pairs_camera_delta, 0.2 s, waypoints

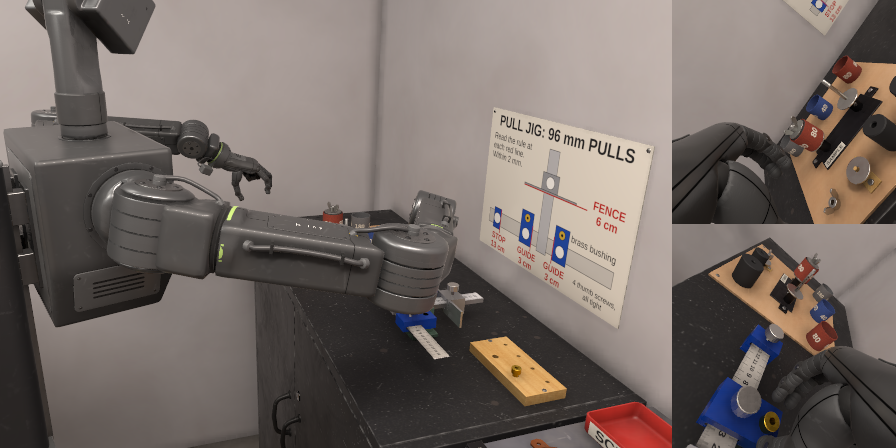R 135 117 1138, -2 95 32, -14 -32 94, 31, tips 13 19 105, 20 61 105, 5 64 105, -8 34 54, -18 34 48. L -203 -78 1443, 17 80 57, -94 30 -14, 53, tips 12 -6 104, 20 -72 105, 5 -72 106, -8 -34 56, -18 -33 50. Base. Camera 561, 2 -95 -33

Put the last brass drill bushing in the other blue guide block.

R: position x=+10 y=-12 z=-18 rotation rx=+2.2 ry=+1.2 rz=-3.2 grip=-2 thumb thumb_x=+0 thumb_y=+0 thumb_z=+0 index index_x=+0 index_y=+0 index_z=+0 middle middle_x=+0 middle_y=-4 middle_z=+0 ring ring_x=+0 ring_y=+0 ring_z=+1 little little_x=+0 little_y=+0 little_z=+1 | L: position x=+0 y=+0 z=+0 thumb thumb_x=+0 thumb_y=+0 thumb_z=+0 index index_x=+0 index_y=+0 index_z=+0 middle middle_x=+0 middle_y=+0 middle_z=+0 little little_x=+0 little_y=+0 little_z=+0
